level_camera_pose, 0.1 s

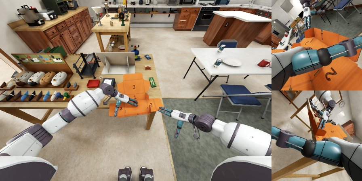R 305 727 327, -1 91 41, -87 -21 44, 119, tips 154 11 55, 33 174 123, 6 172 141. L -104 732 449, -2 99 17, -100 -2 5, 119, tips 154 -11 55, 37 -174 124, 3 -173 140. Base. Head 0 50. Camera 1535, 0 77 64, 100 0 0
R576682332499591541413479544119t500500500i500500500m500500500 L474683362498599517400498505119t500500500i500500500m500500500 B500500500 E500500

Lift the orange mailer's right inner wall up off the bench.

R577684327500591542418476551119i500501499 L473686362492598515401491506119m507513509
